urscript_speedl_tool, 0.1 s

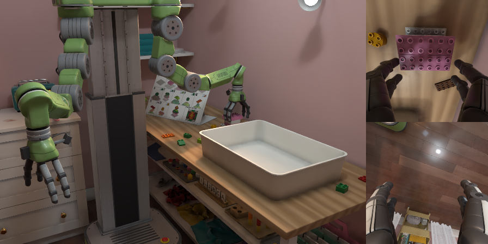R -388 469 875, 0 100 0, 75 0 -66, 126, tips 18 -74 147, 18 74 147, -18 74 147, -18 -74 147. L 291 562 1839, 2 100 0, 87 -1 49, 105, tips 18 61 146, 18 -61 147, -18 -60 147, -18 60 146. Base. Camera 627, 0 30 95, 100 1 0

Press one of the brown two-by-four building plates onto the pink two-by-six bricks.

speedl(in_tool([0.000, 0.000, 0.000, 0.00, 0.00, 0.00]), a=5) # right
rq_move(0) # right
set_thumb([0.000, 0.000, 0.000]) # right
set_index([0.000, 0.000, 0.000]) # right
set_middle([0.000, 0.000, 0.000]) # right
set_ring([0.000, 0.000, 0.000]) # right
speedl(in_tool([0.001, 0.002, -0.029, 0.00, 0.00, 0.00]), a=5) # left
rq_move(42) # left
set_thumb([0.000, 0.000, 0.000]) # left
set_index([0.000, 0.000, 0.000]) # left
set_middle([0.000, 0.000, 0.000]) # left
set_ring([0.000, 0.000, 0.000]) # left
set_base([0.000, 0.000, 0.00])
